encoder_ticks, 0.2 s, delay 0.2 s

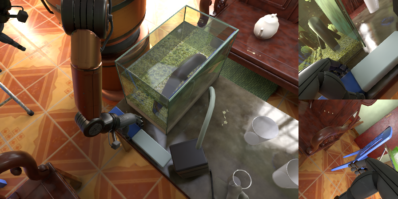R joints -51 76 -22 112 42 -27 0, 423 74 294, 0 0 -100, 100 0 0, 81, tips 13 -10 103, 18 89 104, 3 90 105, -11 90 102. L joints 44 107 -2 38 124 -61 6, 279 443 17, 0 24 -97, 100 -4 -1, 51, tips 13 -6 105, 17 -69 105, 3 -69 105, -11 -69 102. Torso joints 77. Camera 424 693 721, -35 -37 -86, -67 74 -4
1464,2914,1799,3325,2531,1738,2052,81,13,-10,103,18,89,104,3,90,105,-11,90,102,2548,3265,2027,2480,3454,1352,2118,51,13,-6,105,17,-69,105,3,-69,105,-11,-69,102,77

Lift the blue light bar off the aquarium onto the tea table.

1464,2913,1799,3325,2531,1738,2052,81,13,-10,103,18,89,104,3,90,105,-11,90,102,2548,3266,2027,2478,3454,1351,2118,73,13,7,104,18,-84,105,3,-84,105,-11,-82,102,77
